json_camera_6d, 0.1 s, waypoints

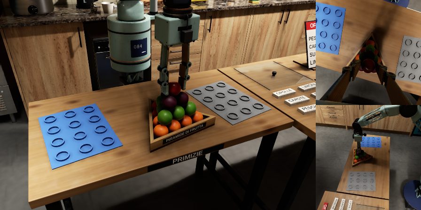R 56 -72 885, -2 85 53, 84 -28 47, 62. Base. Camera 591, 2 -85 -53
{"arm": {"position": [0.056, -0.072, 0.885], "rotation": [-0.543, -0.454, 0.706, 0.839, -0.278, 0.467], "gripper": 0.062}, "base": [0.000, 0.000, 0.000]}

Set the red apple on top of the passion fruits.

{"arm": {"position": [0.056, -0.099, 0.869], "rotation": [-0.550, -0.450, 0.703, 0.835, -0.281, 0.473], "gripper": 0.090}, "base": [0.000, 0.000, 0.001]}
